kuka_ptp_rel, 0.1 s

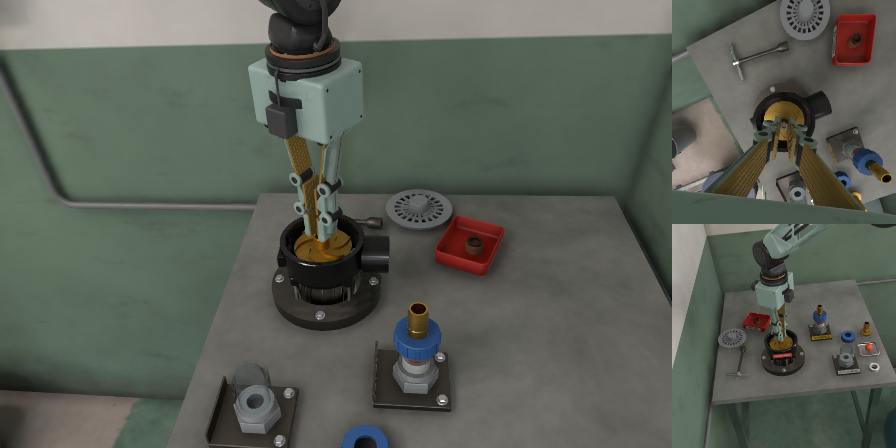R joints -36 63 66 0 51 -22, 829 590 940, 0 0 -100, 85 -53 0, 12. Torso joints 257. Camera 941 -37 1426, -11 78 -61, 99 9 -6

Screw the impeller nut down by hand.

PTP_REL {A1 -0.03, A2 -0.04, A3 0.09, A4 -0.10, A5 -0.11, A6 9.39}
GRIP(0.0)
